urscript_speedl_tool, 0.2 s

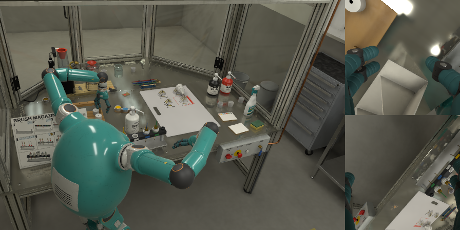R 180 990 1054, -31 91 26, -86 -39 34, 126, tips 0 -75 146, 12 74 147, -12 74 147. L -348 1134 1581, -1 100 -2, 81 0 -58, 62, tips 0 40 146, 12 -39 146, -12 -39 147. Base. Camera 1334, 6 58 81, 99 -11 0

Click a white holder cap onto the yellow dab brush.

speedl(in_tool([0.000, 0.000, 0.000, 0.00, 0.00, 0.00]), a=5) # right
rq_move(0) # right
set_thumb([0.000, 0.000, 0.000]) # right
set_index([0.000, 0.000, 0.000]) # right
set_middle([0.000, 0.000, 0.000]) # right
speedl(in_tool([0.092, -0.170, 0.122, -0.02, 0.02, -0.50]), a=5) # left
rq_move(128) # left
set_thumb([0.000, 0.000, 0.000]) # left
set_index([0.000, 0.000, 0.000]) # left
set_middle([0.000, 0.000, 0.000]) # left
set_base([0.000, 0.000, 0.00])
